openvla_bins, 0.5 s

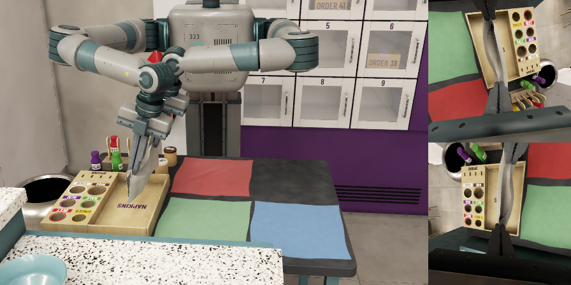R -212 66 1195, -28 85 44, 94 34 -5, 2. L -178 -2 1350, -27 85 45, -94 -33 5, 2. Base. Camera 731, -1 -91 -41

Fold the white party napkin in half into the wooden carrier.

68 136 131 131 110 139 0 57 137 132 130 109 138 10 128 128 128
